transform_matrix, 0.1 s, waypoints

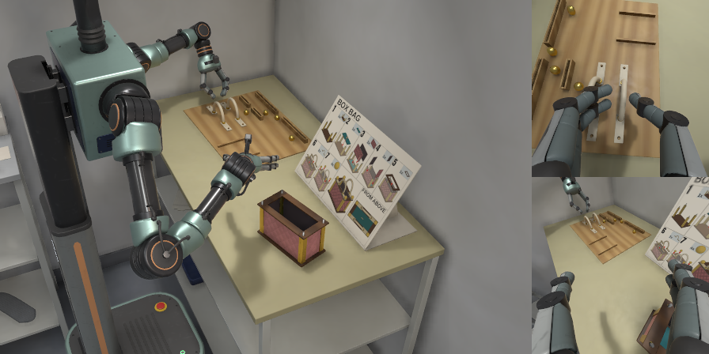R 411 -151 216, 50 71 -50, 82 -58 0, 126, tips 0 -75 146, 12 74 147, -12 74 147. L 549 408 109, 4 -59 -81, -100 -6 0, 24, tips 0 21 146, 12 -19 147, -12 -20 147. Base. Camera -200 -1397 1251, 37 69 -62, 89 -46 1
right matrix: 0.292 0.815 0.500 0.411 0.406 -0.579 0.707 -0.151 0.866 -0.004 -0.500 0.216; gripper: 0.126; thumb: 0.000 -0.075 0.146; index: 0.012 0.074 0.147; middle: -0.012 0.074 0.147
left matrix: 0.053 -0.998 0.035 0.549 -0.805 -0.064 -0.589 0.408 0.591 0.003 -0.807 0.109; gripper: 0.024; thumb: 0.000 0.021 0.146; index: 0.012 -0.019 0.147; middle: -0.012 -0.020 0.147
base: 0.000 0.000 0.000

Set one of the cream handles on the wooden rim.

right matrix: 0.293 0.815 0.500 0.412 0.405 -0.579 0.707 -0.153 0.866 -0.004 -0.500 0.216
left matrix: 0.024 -1.000 0.016 0.541 -0.787 -0.029 -0.616 0.421 0.616 0.002 -0.788 0.105; index: 0.012 -0.020 0.147
